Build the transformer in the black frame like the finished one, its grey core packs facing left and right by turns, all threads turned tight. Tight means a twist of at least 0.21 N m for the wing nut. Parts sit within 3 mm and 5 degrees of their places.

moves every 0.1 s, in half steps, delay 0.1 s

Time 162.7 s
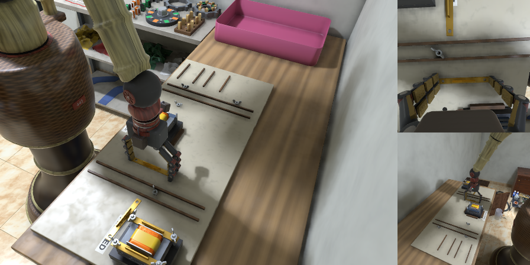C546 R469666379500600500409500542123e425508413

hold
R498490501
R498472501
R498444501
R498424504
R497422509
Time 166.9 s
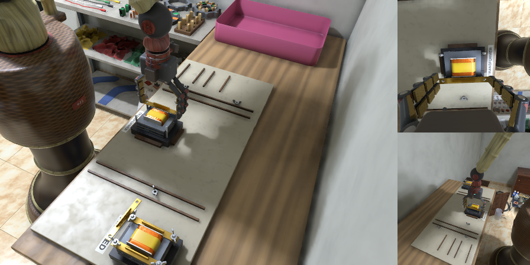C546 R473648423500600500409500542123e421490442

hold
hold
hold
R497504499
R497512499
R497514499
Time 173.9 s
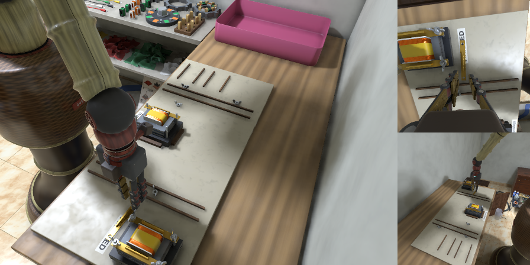C546 R461654348500600500412500548027e415506401

hold
hold
hold
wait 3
R499506503
R499516503
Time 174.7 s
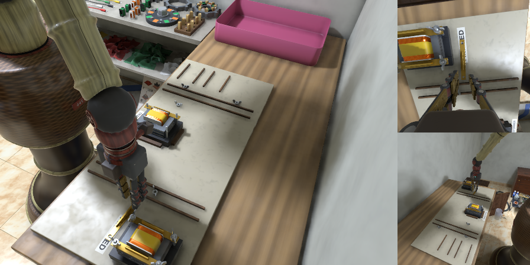C546 R462654348500600500412500548027e415506401

R499526503
R501528502
R501524502
R499514503
R499504503
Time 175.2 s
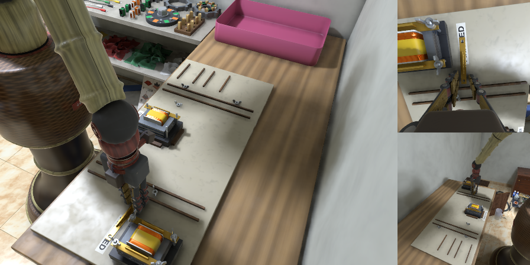C546 R462661348500600501412500548027e417511399

hold
hold
R497500502500500500479
hold
hold
hold
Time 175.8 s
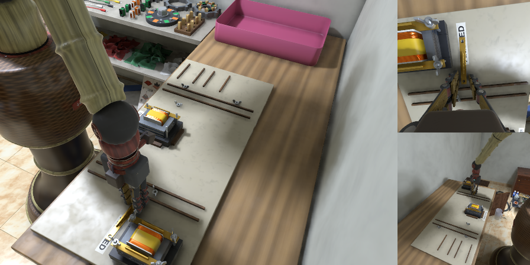C546 R462662348500600500412500548026e417511399

R499500503
R499498503
hold
hold
hold
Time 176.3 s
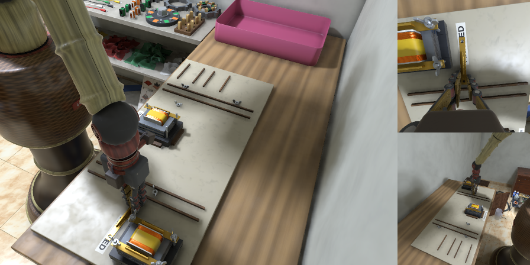C546 R462662348500600500412500548014e417512399

hold
R497492502
R493488500
R479488495
R469492490
R473498492
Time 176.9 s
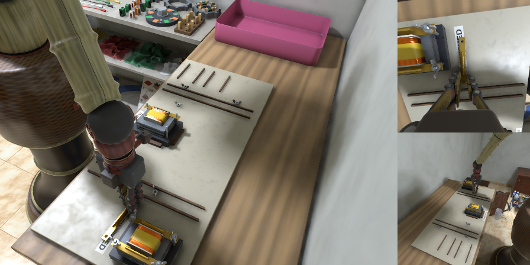C546 R459661348500600500412500548014e416510399

R485502496
R496502501498500501500
R499498503
hold
hold
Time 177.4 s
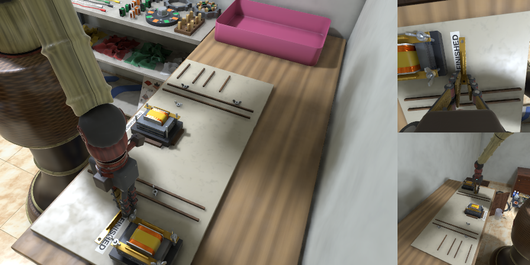C546 R456662346500600500412500548014e414510398

hold
hold
R498496501500500500510
hold
hold
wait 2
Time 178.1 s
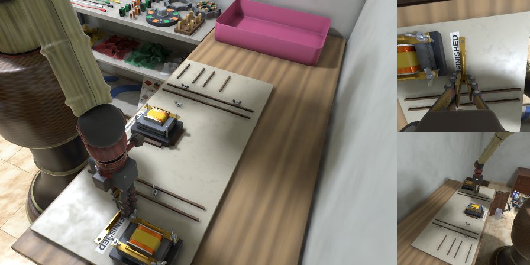C546 R456662346500600500412500548014e414510397

hold
R499498503
hold
hold
hold
